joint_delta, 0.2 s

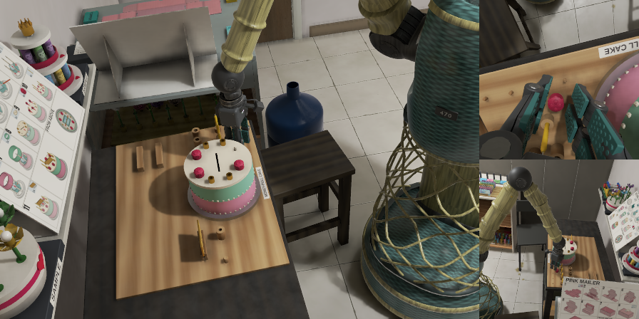R joints 154 9 -28 127 11 -27 31, 520 -469 59, 0 1 -100, 94 33 0, 30. Torso joints 521. Camera 1337 366 1104, -50 -52 -69, -64 76 -11

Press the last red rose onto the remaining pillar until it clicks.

R499500500500500501500500
